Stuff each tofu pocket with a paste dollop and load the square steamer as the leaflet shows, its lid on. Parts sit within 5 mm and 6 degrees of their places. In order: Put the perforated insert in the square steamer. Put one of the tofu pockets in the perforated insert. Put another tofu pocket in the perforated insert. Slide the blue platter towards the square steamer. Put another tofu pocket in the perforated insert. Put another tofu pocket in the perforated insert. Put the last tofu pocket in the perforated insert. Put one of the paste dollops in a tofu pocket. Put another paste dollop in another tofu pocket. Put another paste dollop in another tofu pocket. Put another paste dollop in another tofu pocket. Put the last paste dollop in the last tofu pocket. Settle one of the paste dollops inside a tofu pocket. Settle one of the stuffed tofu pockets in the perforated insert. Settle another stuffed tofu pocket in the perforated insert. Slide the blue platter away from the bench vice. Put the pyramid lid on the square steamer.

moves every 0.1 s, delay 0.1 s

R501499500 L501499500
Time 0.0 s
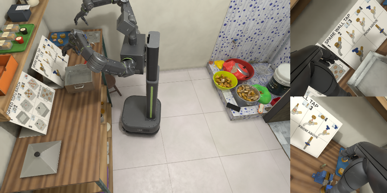C552 R367723618500600500400500509081t513490603i518589604m503590605r489590602l476588586e455689655 L367725525500600500600500491081t513510603i518411604m503410605r489410602l476412586e431686458

hold
Ri501500500r500491501l500498501
Rm501500500r500464495l502480506
Ri502500500m502500500r502446473l505455497
Rr502457456l506449473
Rl503468461
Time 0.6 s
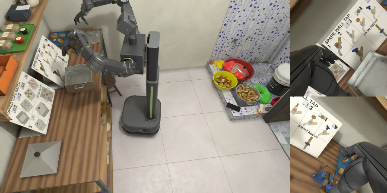C552 R367723619501600500400501509081t513490603i519589604m504590605r490553596l478565591e455689655 L367725525500600500600500491081t513510603i518411604m503410605r489410602l476412586e431686459

Rl502490471
Rl500500486
Rr500500496
R504503503r500501497l500501498
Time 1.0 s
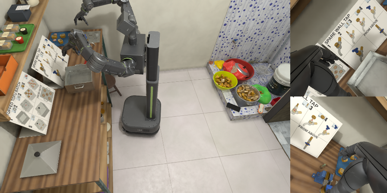C552 R367723619501600500400501509081t513489603i520589604m505590605r491533559l482532553e455689655 L367725525500600500600500491081t513510603i518411604m503410605r489410602l476412586e431686459

R507509510500501500500r500501497l500500499
R507510512e508504507
R505507509e508497501
R503503504500501500500t500501500i500497501m500499500e508490493
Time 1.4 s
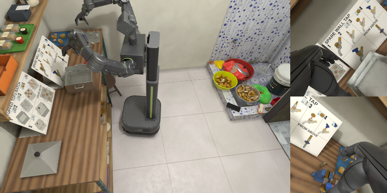C552 R369725621501600500401501510081t513489603i520589604m505590605r491534556l482533551e457690657 L367725525500600500600500491081t513510603i518411604m503410605r489410602l476412586e431686459

R506508510500502500500t500505501i500494501m500495500e511494499
R513519522501503500500 L501500498
R519529537501504500500t500504501m500495500
R523536546500505501500t500508501i500498500m500498500l501500499
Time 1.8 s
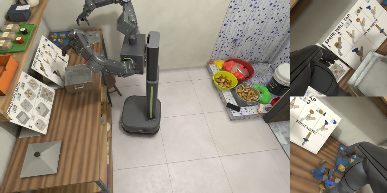C552 R370728624501600500401501512079t513493604i520583605m505586605r491534556l482532550e461689657 L367725525500600500600500491081t513510603i518411604m503410605r489410602l476412586e431686459

R525540550500506501500t500501500i500501500l501500500
R525541551500506500500i500501500m500499500
R525541550501506500500e529544528
R525541550501506500500t500499500e529550526
